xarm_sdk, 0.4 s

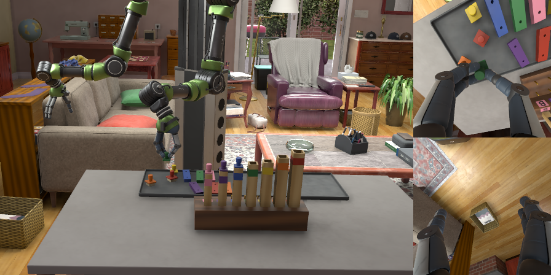R 274 -599 114, 0 0 -100, 100 0 0, 126, tips 0 -75 146, 12 74 147, -12 74 147. L 487 238 136, 0 -1 -100, -10 100 -1, 7, tips 0 12 145, 12 -12 147, -12 -12 146. Base. Camera 1790 1198 722, -81 -49 -31, -53 85 3
right.set_servo_cartesian([274.3, -599.4, 114.0, -179.9, -0.1, 90.0])
right.set_gripper_position(850)
right.move_thumb(0.0, -74.8, 145.6)
right.move_index(11.5, 73.6, 146.7)
right.move_middle(-11.5, 73.6, 146.7)
left.set_servo_cartesian([487.2, 238.0, 135.9, -179.4, 0.0, -174.5])
left.set_gripper_position(46)
left.move_thumb(0.0, 11.7, 144.8)
left.move_index(11.5, -12.2, 146.6)
left.move_middle(-11.5, -12.3, 145.9)
base.move(0.0, 0.0, 0.0)

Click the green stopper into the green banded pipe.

right.set_servo_cartesian([274.4, -599.4, 114.0, -179.9, 0.0, 90.0])
left.set_servo_cartesian([510.7, 365.8, 203.4, -178.8, -0.1, -175.2])
left.set_gripper_position(0)
left.move_thumb(0.0, -1.2, 138.8)
left.move_index(11.5, 0.5, 141.7)
left.move_middle(-11.5, -2.7, 142.2)
base.move(0.0, -0.1, 0.0)
